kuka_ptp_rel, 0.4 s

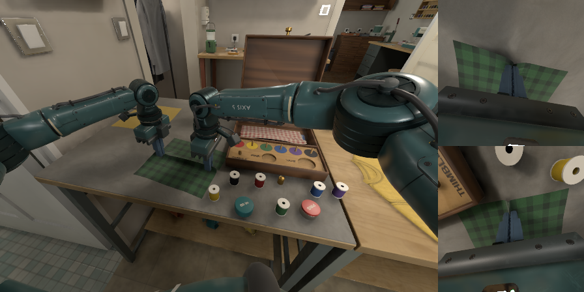R joints 104 -14 -112 59 -64 77 166, 471 127 20, 0 0 -100, -99 16 0, 2. L joints 84 54 -80 90 86 -95 -63, 502 308 19, 0 1 -100, 99 -16 0, 2. Torso joints 248. Base. Head 12 38. Camera 114 18 388, 77 16 -61, 21 -98 0

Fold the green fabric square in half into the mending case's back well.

R: PTP_REL {A1 1.61, A2 -0.16, A3 1.92, A4 -2.15, A5 0.96, A6 2.93, A7 -4.86}
R: GRIP(1.2)
L: PTP_REL {A1 2.10, A2 0.67, A3 1.47, A4 1.06, A5 1.38, A6 -3.20, A7 3.43}
L: GRIP(0.5)
